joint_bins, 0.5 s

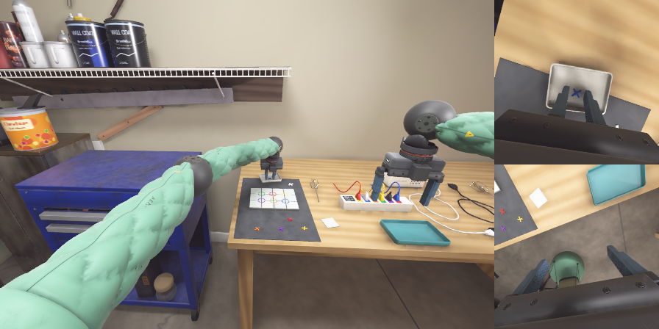R joints 103 60 -90 116 -79 98 -123, 675 -304 235, 0 0 -100, 0 -100 0, 110. L joints 88 6 -98 34 84 -71 45, 1134 68 19, 27 7 -96, 24 -97 0, 28. Torso joints 561. Camera 156 12 550, 89 16 -42, 18 -98 -1

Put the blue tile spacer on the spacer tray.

128 128 128 128 128 128 128 255 134 133 131 140 126 121 133 65 128
